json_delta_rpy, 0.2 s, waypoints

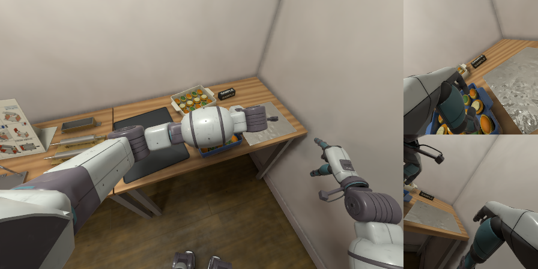R 516 -413 935, 55 -1 -83, 83 -2 55, 86, tips 21 -14 152, 22 130 153, 9 54 93. L 662 -73 905, 11 4 -99, -90 -43 -12, 22, tips 24 -28 133, 25 -88 136, 9 -54 93. Base. Head 9 53. Camera 129 12 1519, 59 9 -80, 15 -99 0

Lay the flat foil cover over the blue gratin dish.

{"right": {"position": {"x": 0.2, "y": -0.2, "z": 0.6}, "thumb": {"thumb_x": -0.2, "thumb_y": 0.3, "thumb_z": 0.1}, "index": {"index_x": 0.2, "index_y": -0.4, "index_z": -0.1}, "middle": {"middle_x": 0.0, "middle_y": 0.0, "middle_z": -0.1}}, "left": {"position": {"x": -18.2, "y": -22.5, "z": 12.8}, "rotation": {"roll": 2.7, "pitch": -4.5, "yaw": -4.6}, "thumb": {"thumb_x": 0.1, "thumb_y": -0.1, "thumb_z": 0.0}, "index": {"index_x": -0.2, "index_y": 0.1, "index_z": 0.0}, "middle": {"middle_x": 0.0, "middle_y": -0.1, "middle_z": -0.4}}, "base": {"forward": 0.0, "left": -0.1, "turn_left": 0.0}}
